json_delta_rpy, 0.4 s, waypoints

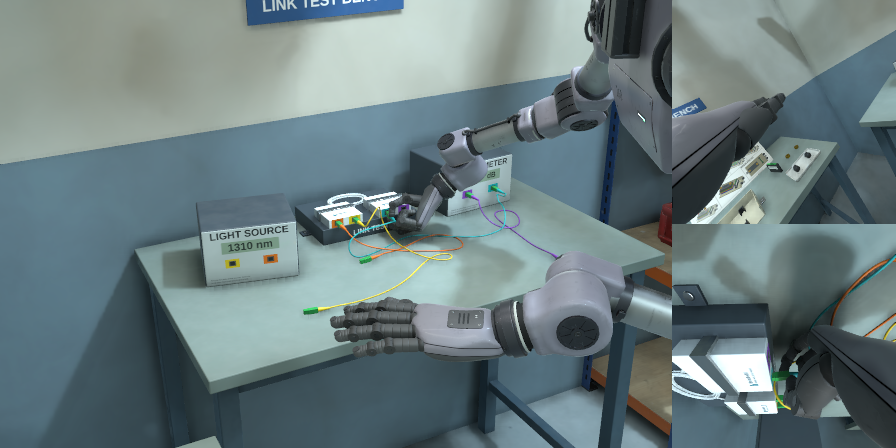R 434 -643 49, 99 -6 -8, -6 32 -94, 0, tips 8 44 104, 22 56 110, 5 45 62, -12 43 56, -28 40 51. L 383 253 226, 51 -14 -85, -85 5 -52, 29, tips 56 -104 74, 30 -143 97, 5 -153 102, -20 -145 97, -44 -122 85. Base. Camera 379 1088 789, 9 -91 -40, -100 -9 -3

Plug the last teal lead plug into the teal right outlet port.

{"right": {"position": {"x": 7.2, "y": -15.6, "z": 11.1}, "rotation": {"roll": -1.2, "pitch": -0.4, "yaw": 0.1}, "thumb": {"thumb_x": 10.8, "thumb_y": 18.8, "thumb_z": -11.1}, "index": {"index_x": -2.0, "index_y": -25.3, "index_z": -20.4}, "middle": {"middle_x": 0.0, "middle_y": 0.0, "middle_z": 0.4}, "ring": {"ring_x": 0.2, "ring_y": -0.6, "ring_z": -0.2}, "little": {"little_x": 0.3, "little_y": -0.1, "little_z": 0.3}}, "left": {"position": {"x": 0.0, "y": 0.0, "z": 0.2}, "thumb": {"thumb_x": -0.6, "thumb_y": 0.2, "thumb_z": -0.3}, "index": {"index_x": 0.0, "index_y": 0.2, "index_z": 0.5}, "middle": {"middle_x": 0.0, "middle_y": -0.1, "middle_z": 0.3}, "ring": {"ring_x": 0.3, "ring_y": -0.1, "ring_z": -0.1}}, "base": {"forward": 0.0, "left": -0.1, "turn_left": 0.0}}
